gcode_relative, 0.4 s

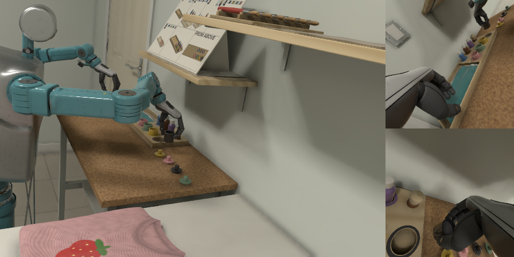R 637 -203 78, 0 0 -100, 82 -57 0, 35, tips 16 21 124, 22 71 125, 4 71 125. L 527 288 122, 15 -9 -98, -85 49 -18, 23, tips 15 -28 124, 21 -65 125, 4 -66 125. Base. Camera 13 -1403 563, 49 81 -32, 87 -47 15

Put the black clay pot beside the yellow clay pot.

T1 G91 G1 X-8.1 Y55.3 Z-6.6 A0.0 B0.0 C0.0 S20.3
T2 G91 G1 X0.0 Y0.0 Z0.0 A0.0 B0.0 C0.0 S23.0
